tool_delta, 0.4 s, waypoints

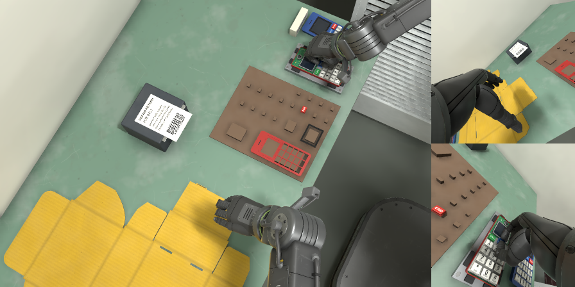R 147 1179 567, 9 100 -2, -85 9 52, 1, tips 14 29 91, 15 47 93, 6 37 57, -8 35 51, -18 34 46. L -30 999 168, 0 100 0, 88 0 -48, 81, tips 13 10 103, 18 -89 104, 3 -90 105, -11 -90 102, -24 -88 86. Camera 2010, -9 95 30, 100 9 0

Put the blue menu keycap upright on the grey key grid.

R501499507500500500499t501504498i500497498m500500501r500500501l500500500 L500500500
